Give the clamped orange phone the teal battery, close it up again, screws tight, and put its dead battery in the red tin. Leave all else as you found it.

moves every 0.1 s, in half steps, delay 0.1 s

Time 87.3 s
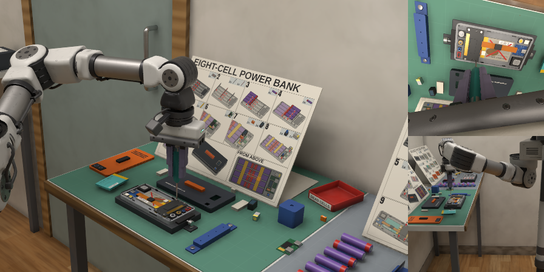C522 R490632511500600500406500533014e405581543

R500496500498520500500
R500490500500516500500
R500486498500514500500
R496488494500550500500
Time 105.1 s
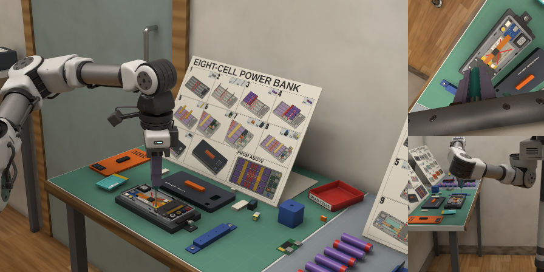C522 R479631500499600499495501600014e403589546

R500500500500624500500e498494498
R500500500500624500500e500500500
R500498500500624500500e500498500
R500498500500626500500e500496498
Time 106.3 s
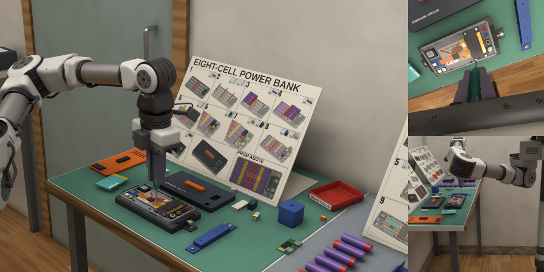C522 R479630500500600499555500417014e402588546

hold
hold
R500506500500494500500
R500512500500492500500
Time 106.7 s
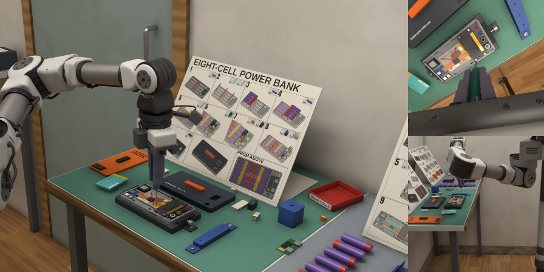C522 R479630500500600499543499410014e403588546

R500512500500492500500
R500510500500494500500
R500506500500476500500
R500506500500452500500
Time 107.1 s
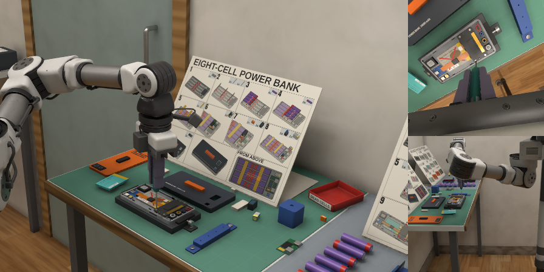C522 R479632499500600499547500412014e402589546

R500506500500418502500
R500506500500392502500e483448483
R500506500500376500500e489464488
R500506500500374500500e492478492
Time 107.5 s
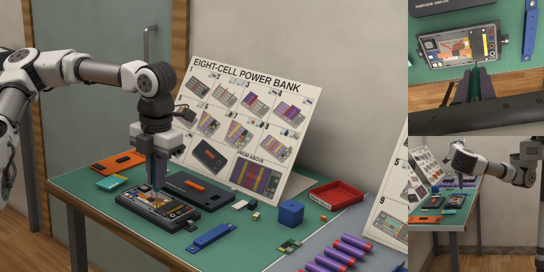C522 R479632500499600500584500446014e400582544

R500506500498374500500e498500500
R500506500498374500500e500510504
R500506500500374500500e500504502
R500506500500374500500e500506502
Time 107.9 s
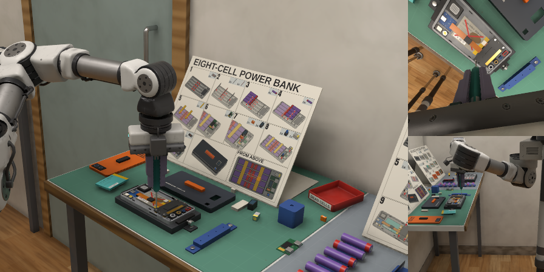C522 R479632500500600500595500530014e400580543

R500506500498374500500e498498498
R500506500498374500500e498504502
R500506498500374500500e498500502
R500506498500374500500e500504502
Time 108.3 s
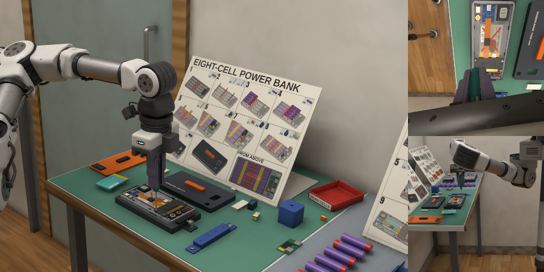C522 R479632500499600499538501592014e400579543

R500506500500374500500e500510504
R500506500498374498500e498508502
R500506500500374498500e498504502
R500502500500374500500e500502502
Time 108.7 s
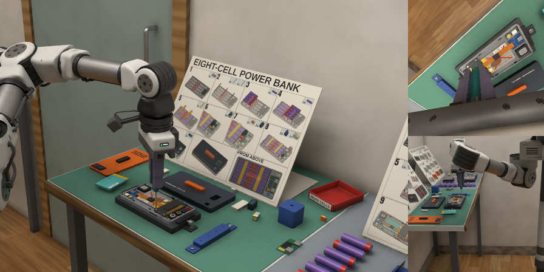C522 R479632500500600500454500589014e400580543

R500502500500374500500e500496498
R500502500498374500500e500502500
R500502498500374500500e498494498
R500502498500384500500e502504502
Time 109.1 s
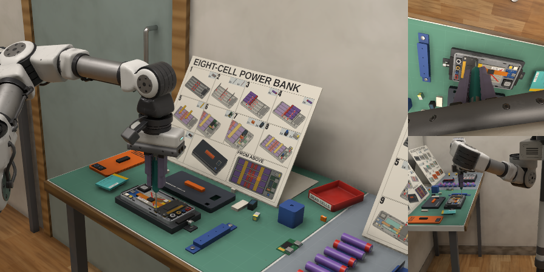C522 R479632500500600500402500521014e399580543

R500498500500432500500
R500494500498492500500
R500492500498556500500
R500492500500600500500
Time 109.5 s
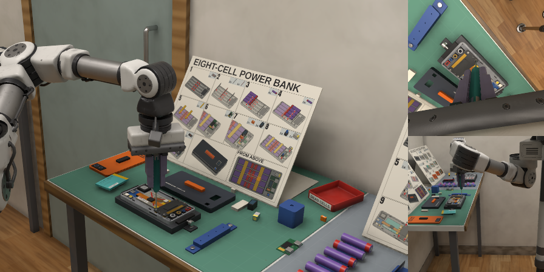C522 R479632500500600500404500473014e400580543

R500496500500620500500
R500498500500624500500e516536511
R500500500500624500500e508512502
R500498500502624500500e502494498
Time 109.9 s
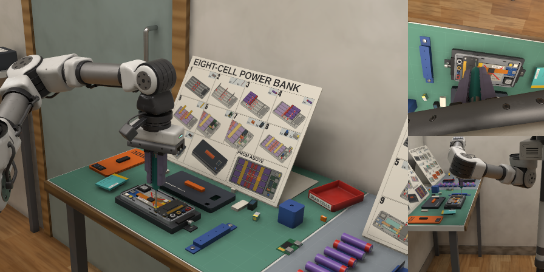C522 R479631500500600499412500547014e402589546

R500498500502624500500e502502500
R500498500500626500500e496496500
R500500500500626500500e500506502
R500500500500624500500e498496500
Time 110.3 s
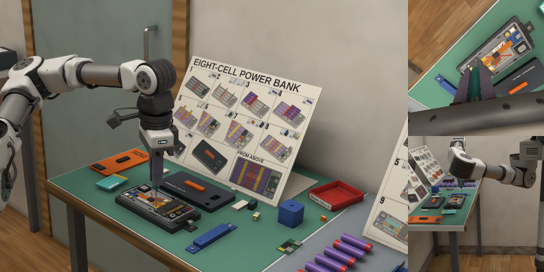C522 R479631499500600500479500598014e403589546

R500500500500624500500e502498498
R500500500500624500500e502498498
R500500500500624500500e500496498
R500500500500624500500e502502500
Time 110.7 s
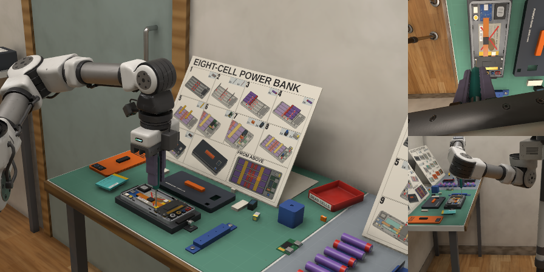C522 R479631500500600499561501579014e403588546

R500498500500626500500e500496498
R500498500500626500500e502502500
R500498500500624500500e498498500
R500500500500624500500e500496498
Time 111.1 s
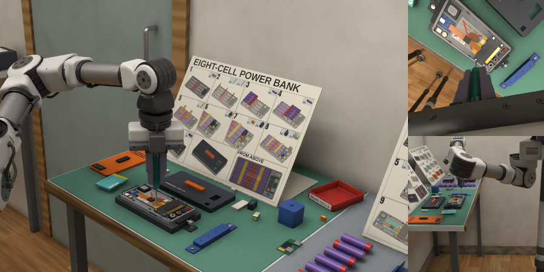C522 R479630500500600499600500503014e402588546

R500500500502624500500e502502500
R500500500502626500500e500498500
R500500500500626500500e502502500
R500498500500616502500e504506502
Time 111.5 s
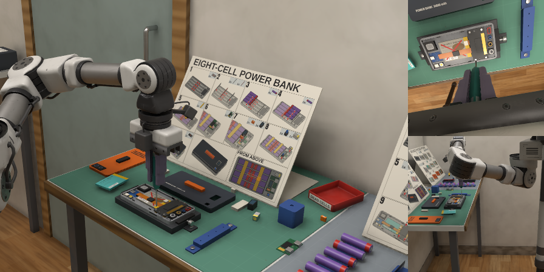C522 R479630499500600499567500426014e403588546

R500498500500576500500
R500500500500532500500
hold
hold
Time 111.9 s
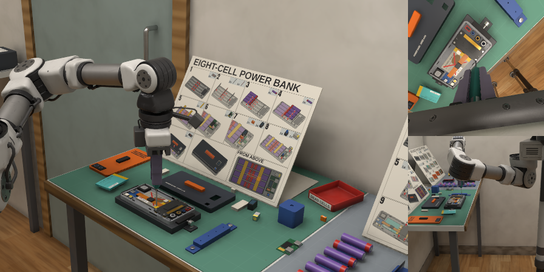C522 R479630500500600499517499402014e403590546

hold
R500506500500502500500
R500510500500504500500
R500512500500504500500
R500510500500498500500
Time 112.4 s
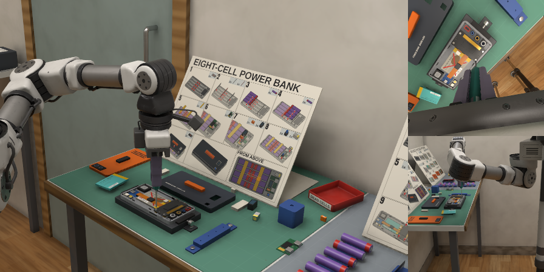C522 R479631500499600499516499401014e403591546

R500506500500478500500
R500504500500452500500
R500504500500418500500
R500504500500390500500e481446483
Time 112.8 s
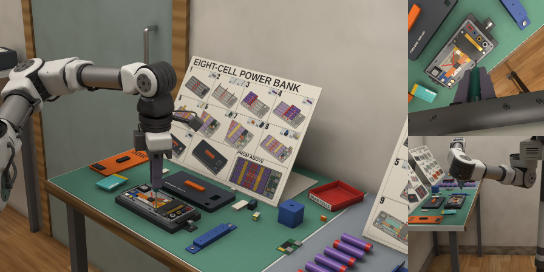C522 R479632500499600499530499405014e403589546

R500502500500376500500
R500502500500374500500e488468490
R500502500500376500500e500496498
R500502500500376500500e502504502
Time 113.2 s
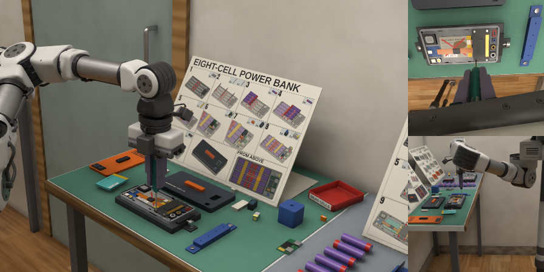C522 R479632500500600499590500456014e399580543

R500502500500376500500e502504502
R500502500500376500500e498494498
R500502500500376500500e500502500
R500502500500374500500e498498500
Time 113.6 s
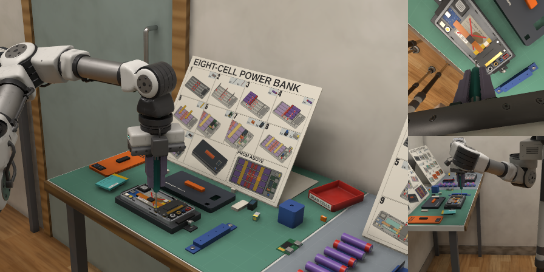C522 R479632500500600500592500540014e400580543

R500502500500374500500e500500500
R500502500500376500500e500502502
R500502500500376500500e498502502
R500502500500376500500e502504502
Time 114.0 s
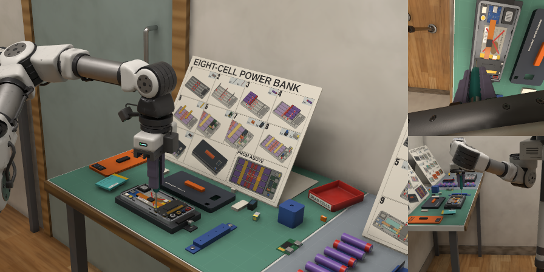C522 R479632500500600500528500596014e400580543

R500502500500374500500e500504502
R500502500500374500500e498500500
R500502500500376500500e498502502
R500502500500376500500e496496500
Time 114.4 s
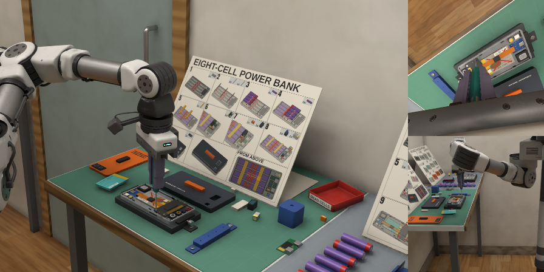C522 R479632500499600500444500583014e400580543

R500502500500376500500e500502502
R500502500500384500500e496492498
R500498500
R500494500500494500500
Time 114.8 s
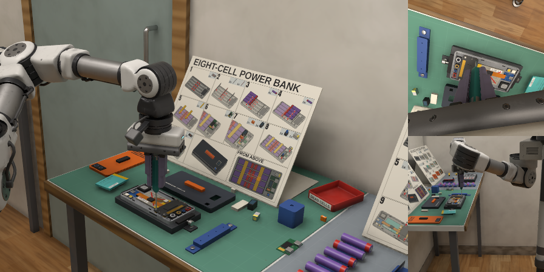C522 R479632500499600500401499513014e400579543

R500492500500556500500
R500492500500598500500
R500496500498620500500e515540513
R500498500500624500500
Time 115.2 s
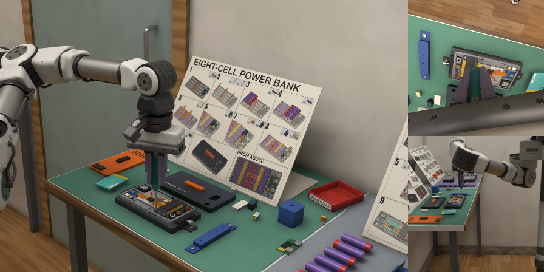C522 R479631500499600500408500538014e401582544

R500498500500624500500e512530508
R500498500500624500500e506520506
R500500500500624500500e500500500
R500500500500624500500e504504500
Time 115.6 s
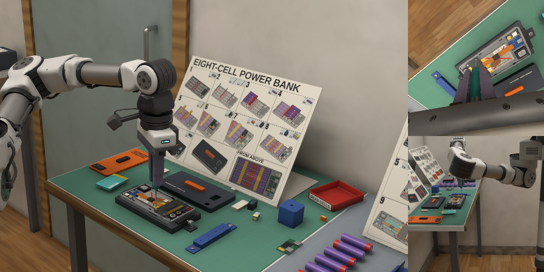C522 R479631500499600499469501595014e403589546

R500500500500626500500e500496498
R500498500500626500500e500500500
R500498500500624500500e498496500
R500500498500624500500e500498500
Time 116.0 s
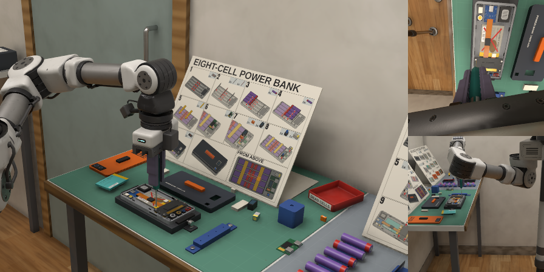C522 R479631500499600499553501585014e403588546

R500500500500624500500e502502500
R500500500500626500500e498494498
R500498500500626500500e502502500
R500498500500624500500e498498500
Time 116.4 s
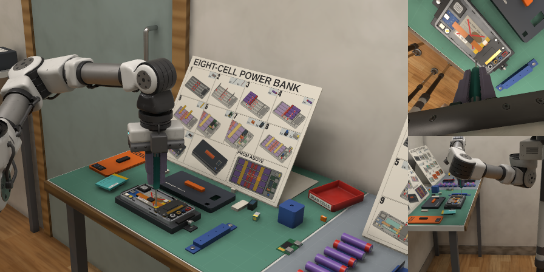C522 R479631499500600499599501514014e403588546

R500500500500624500500e500500500
R500500500502624500500e500498500
R500500500500626500500e500496498
R500498500500626500500e502506502
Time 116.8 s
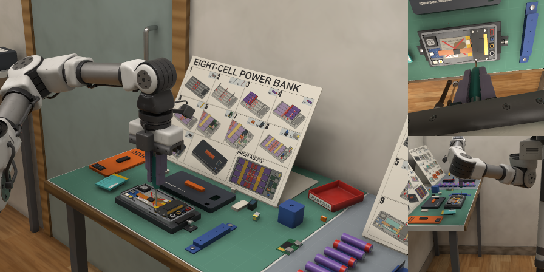C522 R479630500500600499574500433014e403588546

R500498500500624500500e506510502
R500500500502616500500
R500500500502576500500
R500500500500532500500
